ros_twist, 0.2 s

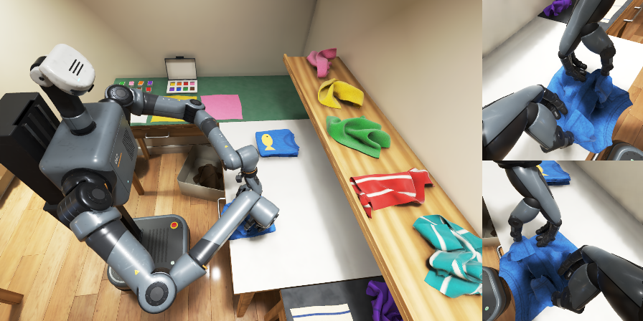R 553 -204 865, -47 -3 -88, 78 45 -43, 33, tips 17 22 123, 26 72 124, 6 72 124, -15 72 121. L 542 -81 856, -47 -2 -88, -83 36 43, 34, tips 17 -21 124, 26 -72 125, 6 -72 125, -15 -72 121. Base. Camera 418 -573 1721, 13 63 -77, 99 -14 5

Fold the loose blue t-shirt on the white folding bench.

right_twist: {linear: {x: -0.040, y: -0.004, z: -0.001}, angular: {x: 0.00, y: 0.00, z: 0.00}}
right_gripper: {position: 0.033}
right_thumb: {thumb_x: 0.000, thumb_y: 0.000, thumb_z: 0.000}
right_index: {index_x: 0.000, index_y: 0.000, index_z: 0.000}
right_middle: {middle_x: 0.000, middle_y: 0.000, middle_z: 0.000}
right_ring: {ring_x: 0.000, ring_y: 0.000, ring_z: 0.000}
left_twist: {linear: {x: -0.035, y: 0.000, z: -0.001}, angular: {x: 0.00, y: 0.00, z: 0.00}}
left_gripper: {position: 0.034}
left_thumb: {thumb_x: 0.000, thumb_y: 0.000, thumb_z: 0.000}
left_index: {index_x: 0.000, index_y: 0.000, index_z: 0.000}
left_middle: {middle_x: 0.000, middle_y: 0.000, middle_z: 0.000}
left_ring: {ring_x: 0.000, ring_y: 0.000, ring_z: 0.000}
cmd_vel: {linear: {x: 0.000, y: 0.000}, angular: {z: 0.00}}
